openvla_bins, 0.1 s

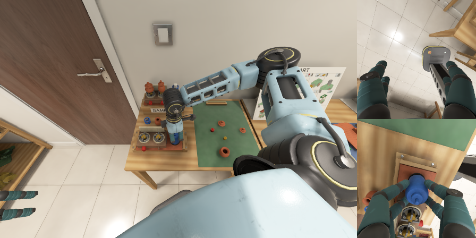R -18 77 565, -1 61 80, 25 77 -58, 26, tips 19 -20 131, 19 22 131, -19 22 131, -19 -20 131. L -404 218 255, 0 61 79, 88 -37 29, 112, tips 19 66 131, 19 -66 131, -19 -66 131, -19 66 131. Base. Head -28 53. Camera 593, 0 -61 -80

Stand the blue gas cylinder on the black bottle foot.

128 128 128 128 128 128 47 128 121 130 128 139 132 128 139 132 128 117 132 128 128 128 128 128 128 255 128 128 128 128 128 128 128 128 128 128 128 128 128 128 128 128 128
